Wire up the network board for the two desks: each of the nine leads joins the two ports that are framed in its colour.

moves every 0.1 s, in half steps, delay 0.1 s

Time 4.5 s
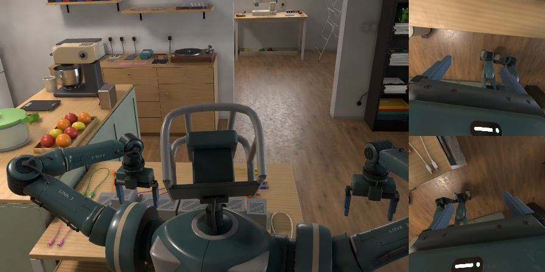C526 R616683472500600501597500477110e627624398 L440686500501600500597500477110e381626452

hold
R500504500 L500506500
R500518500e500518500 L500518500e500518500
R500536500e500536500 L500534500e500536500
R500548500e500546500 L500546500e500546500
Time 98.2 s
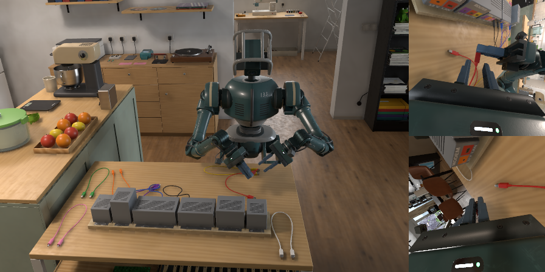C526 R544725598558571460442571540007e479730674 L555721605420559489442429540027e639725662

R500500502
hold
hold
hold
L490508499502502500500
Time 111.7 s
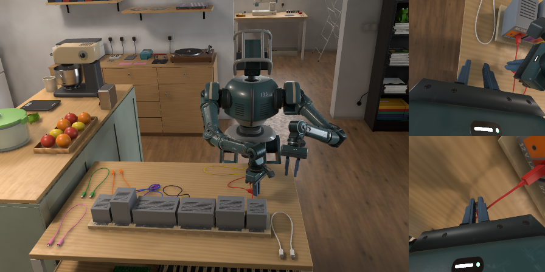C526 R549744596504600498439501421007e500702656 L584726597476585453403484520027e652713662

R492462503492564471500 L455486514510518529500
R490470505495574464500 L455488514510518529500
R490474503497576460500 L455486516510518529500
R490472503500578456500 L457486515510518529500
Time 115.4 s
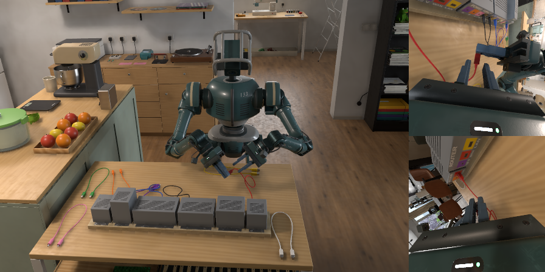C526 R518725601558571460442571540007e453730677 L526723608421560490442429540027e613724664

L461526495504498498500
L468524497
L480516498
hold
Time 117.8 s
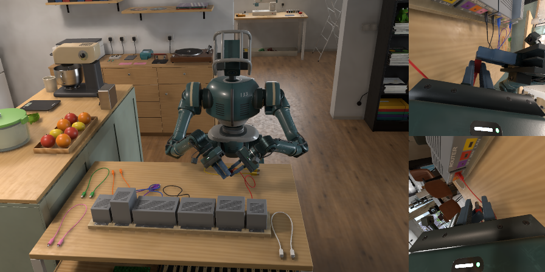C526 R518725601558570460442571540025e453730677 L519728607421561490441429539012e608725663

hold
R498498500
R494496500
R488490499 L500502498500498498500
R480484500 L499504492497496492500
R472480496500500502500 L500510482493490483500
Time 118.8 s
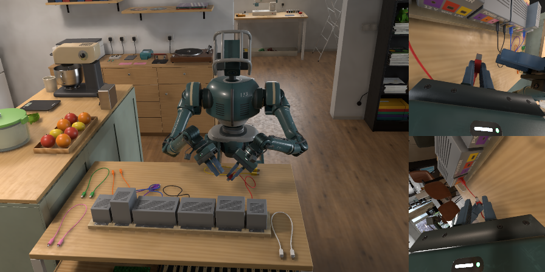C526 R508720598553574458437567539025e448724674 L520733600441576473420450534012e604719658

R424510428481500558500 L507530445478466448500
R419514418481502564500 L508530447480468452500
R415514415484502568500 L506532449483474459500
R419516420488500567500 L504534455488480471500
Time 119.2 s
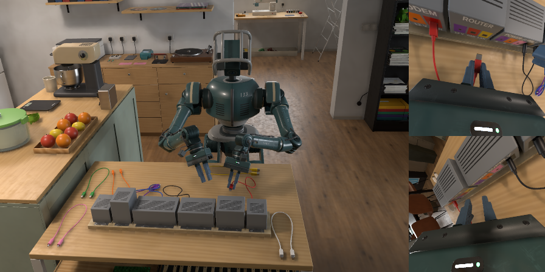C526 R491722582519583447414540532025e447712668 L521739589481585451402488517012e592712653

R428518430491500561500 L501536464493488483500
R445522444492500549500 L500530474
R463530461495500535500 L499520484498500498500
R480536480498500518500 L499512492500500500500
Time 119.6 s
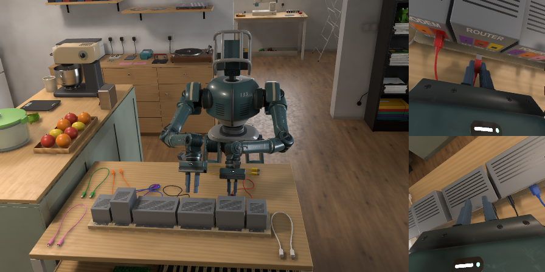C526 R477726569485580442405505531025e451705664 L522746582494584446401500510012e586712653

R491536493499500506500 L498506496
R498530498
R500520500
R500520500
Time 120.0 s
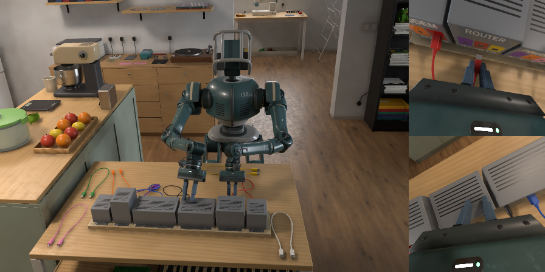C526 R475731567481578441405500531025e452707664 L521747581494584446401500510012e586712653

R500520500502500500500
hold
hold
hold
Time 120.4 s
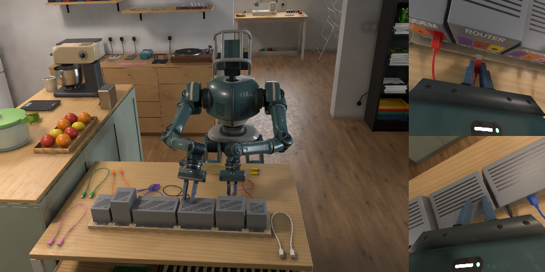C526 R475731567480578440405499531025e452707664 L521747581494584446401500510012e586712653

hold
L500504496
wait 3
R500528500 L497504488
R500536500 L496506478500498500500
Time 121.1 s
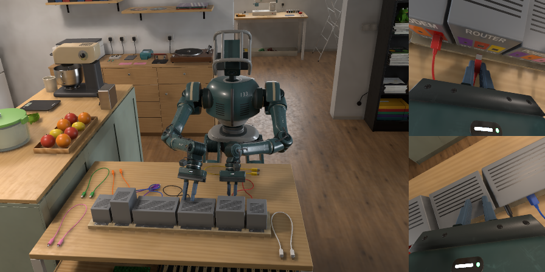C526 R475731567480578440405499531025e452708664 L521747581494584446401500510012e585712653

R500544500 L498506476
R500550500 L498504478
R500552500 L498504478
L496504478
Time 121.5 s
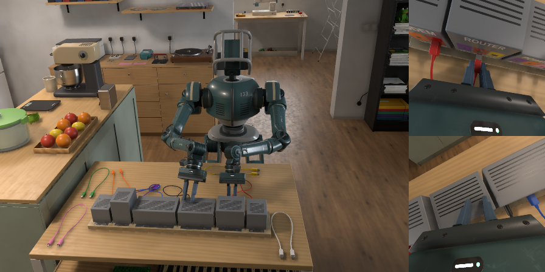C526 R476731567480576439405499531025e452708665 L521747577495584446400500510012e582710652

L496504480
L498504478
L498504476
L500504474498500500500
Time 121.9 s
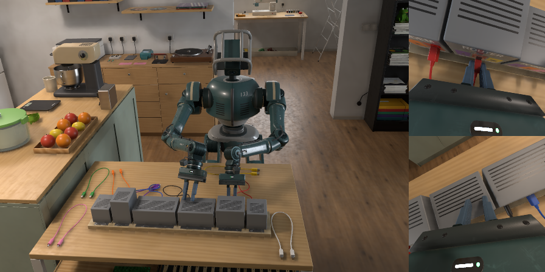C526 R476731567479576438405499531025e452708665 L521747575495584446400500510012e580709652

L500504474
hold
hold
L499502490
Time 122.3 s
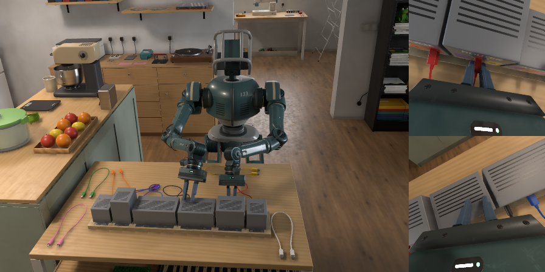C526 R476731567479576438405499531025e452708665 L521747574495584446400500510012e579708652

L500502498498500500510
L500502500498500500509
hold
hold
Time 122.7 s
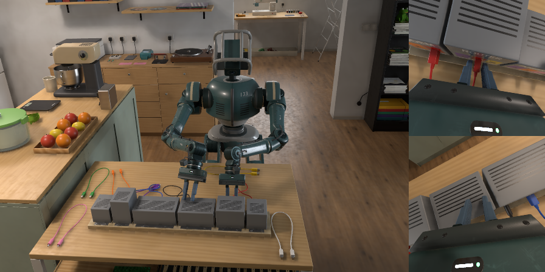C526 R476731567479576439405499531025e451708665 L521747574495583445400500510021e580709652

hold
R500546500 L498500500
R500536502 L500492504
R502518504 L503480514e518492495
R504496506 L512468523502500500503
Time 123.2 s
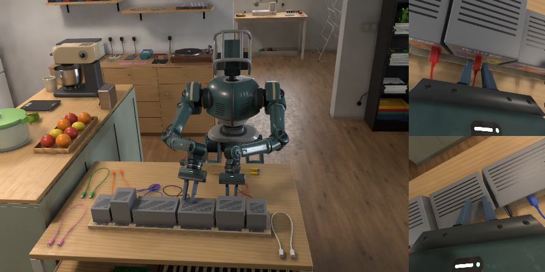C526 R476731567479577439405499531025e451708665 L521745575495583445400500510021e582709652

R511474515508496495500e492482497 L533462535
R522452524506490500500 L556462546
R540460541510480503500 L583468553
R559482559517470507500 L603476556
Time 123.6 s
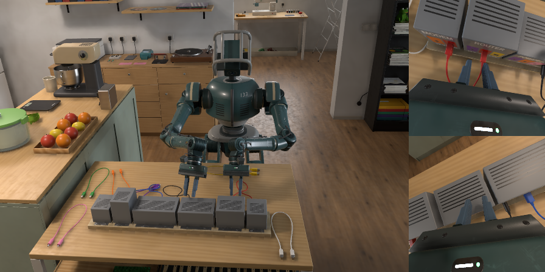C526 R479724571483580442403498526025e450705664 L529737583494584445400500510024e597710652

R577502578521460510500 L617482558
R592516591523452514500 L621482558500500498500e620504540
R598522598525446514500 L623482558e619496550
R600522598525444510500 L623482558e615492561
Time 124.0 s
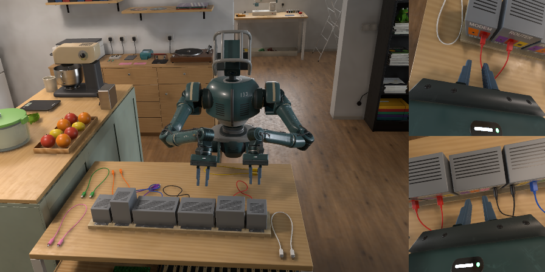C526 R495725588492587451401487495025e451707665 L554732595495583445400500510024e622711661

R601522600523442508500 L623482558e612486569
R601522600523442508500 L619484556
R601520600521442506500e530510496 L607484551
R601520600518440502500e525494492 L592486545
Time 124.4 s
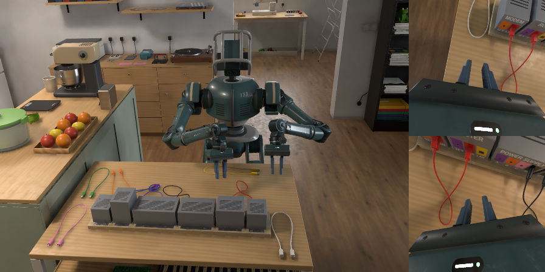C526 R516730609503594465413485453025e456710664 L579728607495583445400500510024e644707677

R599520600516440501500e527494492 L565492531
R598520598514440499500e538506495 L540496517
R600520598514440495500e548516498 L517498507
R596518596512442495500 L506500503
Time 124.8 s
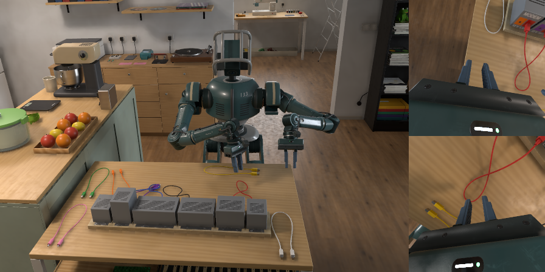C526 R537734630514597479442491419025e463711663 L591726613495583445400500510024e652703685

R586516587509448493500
R572512574507456493500
R550508552506470496500
R531506530504482498500
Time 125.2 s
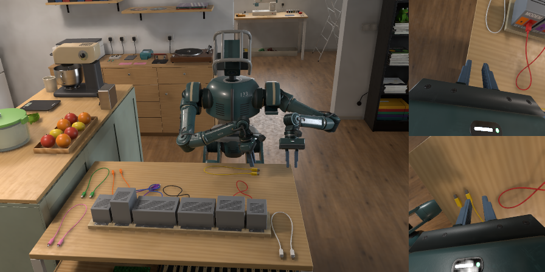C526 R554737647523597493475498403025e473713663 L591726613495583445400500510024e652703686

R513504513502492498500
R504502506
hold
hold
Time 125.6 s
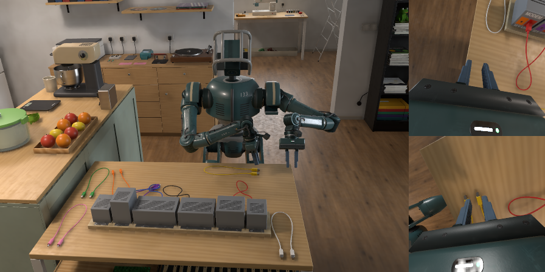C526 R557738650524597495480500402025e474714663 L591726613495583445400500510024e652703685

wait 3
R500500498500498500500
hold
L500498500
hold
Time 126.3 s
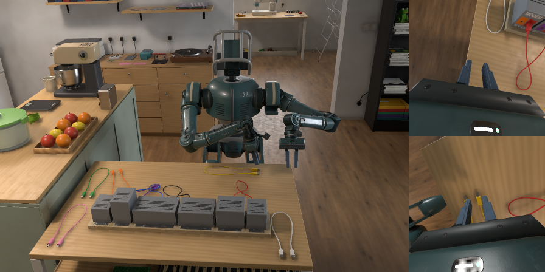C526 R557738650524597495481500402025e474714663 L591726613495583445400500510024e652703685

hold
R506508500503498512500
R510518501506496524500e541466487
R516536501507494532500e549450484 L502502500
